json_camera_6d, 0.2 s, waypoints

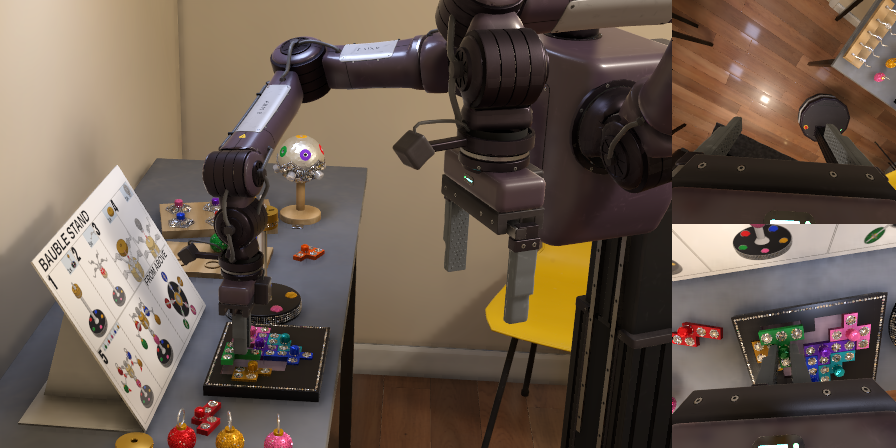R -149 189 1780, -2 93 37, 15 -36 92, 14. L 141 56 1062, -2 93 37, -36 -36 86, 110. Base. Camera 899, 2 -93 -37
{"right": {"position": [-0.149, 0.189, 1.780], "rotation": [-0.989, -0.075, 0.128, 0.147, -0.363, 0.920], "gripper": 0.014}, "left": {"position": [0.141, 0.056, 1.062], "rotation": [-0.931, 0.118, -0.344, -0.364, -0.355, 0.861], "gripper": 0.110}, "base": [0.000, 0.000, 0.000]}

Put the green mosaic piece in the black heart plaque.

{"right": {"position": [-0.150, 0.199, 1.783], "rotation": [-0.989, -0.076, 0.128, 0.147, -0.364, 0.920], "gripper": 0.000}, "left": {"position": [0.140, 0.055, 1.062], "rotation": [-0.931, 0.117, -0.345, -0.364, -0.355, 0.861], "gripper": 0.110}, "base": [0.000, 0.001, 0.000]}
